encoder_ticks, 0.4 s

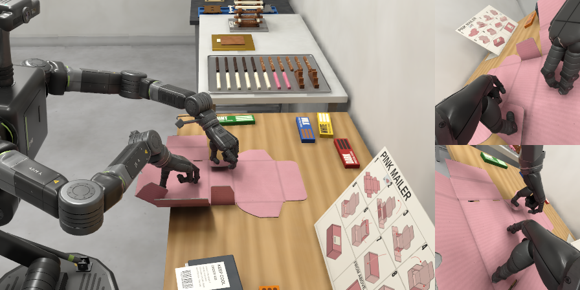R joints 91 35 -91 107 57 -60 45, 517 -42 17, -1 -1 -100, 82 57 -1, 96, tips 15 -12 123, 23 104 125, 7 107 125, -10 40 66, -21 39 59. L joints 80 25 -72 70 77 -47 -8, 664 47 21, 12 -13 -98, -66 73 -17, 28, tips 16 -17 107, 16 -76 108, 6 -44 74, -10 -40 66, -21 -39 60. Torso joints 196. Base. Camera 609 -1194 896, 2 84 -54, 100 -3 0
3079,2445,1018,3268,2701,1370,2561,96,15,-12,123,23,104,125,7,107,125,-10,40,66,-21,39,59,2961,2334,1234,2845,2926,1510,1955,28,16,-17,107,16,-76,108,6,-44,74,-10,-40,66,-21,-39,60,196,0,0,2048

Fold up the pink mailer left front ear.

3087,2440,1019,3258,2737,1367,2529,96,16,-12,123,23,106,124,7,99,127,-10,40,65,-21,40,59,2991,2470,1274,3001,2995,1437,1945,28,16,-16,106,16,-77,108,6,-43,74,-10,-40,66,-21,-39,60,197,0,0,2048
